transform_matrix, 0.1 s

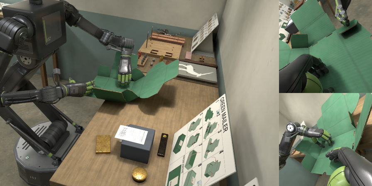R 301 -100 885, -24 95 -20, 97 23 -8, 96, tips 15 -12 123, 22 106 124, 4 106 125, -12 106 122, -28 104 102. L 473 49 839, -2 8 -100, -24 97 9, 36, tips 15 -22 124, 21 -73 125, 4 -73 125, -12 -73 121, -27 -75 109. Base. Camera 777 -1059 1507, -14 83 -54, 97 23 10
right matrix: 0.035 0.969 -0.244 0.301 0.213 0.232 0.949 -0.100 0.976 -0.085 -0.198 0.885; gripper: 0.096; thumb: 0.015 -0.012 0.123; index: 0.022 0.106 0.124; middle: 0.004 0.106 0.125; ring: -0.012 0.106 0.122; little: -0.028 0.104 0.102
left matrix: -0.970 -0.243 -0.023 0.473 -0.244 0.966 0.085 0.049 0.001 0.088 -0.996 0.839; gripper: 0.036; thumb: 0.015 -0.022 0.124; index: 0.021 -0.073 0.125; middle: 0.004 -0.073 0.125; ring: -0.012 -0.073 0.121; little: -0.027 -0.075 0.109
base: 0.000 0.000 0.000

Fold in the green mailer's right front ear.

right matrix: 0.037 0.969 -0.245 0.301 0.213 0.232 0.949 -0.100 0.976 -0.087 -0.197 0.885; middle: 0.004 0.106 0.126; ring: -0.013 0.107 0.122
left matrix: -0.969 -0.245 -0.033 0.471 -0.247 0.963 0.107 0.051 0.005 0.112 -0.994 0.829; gripper: 0.041; thumb: 0.015 -0.021 0.124; index: 0.021 -0.083 0.126
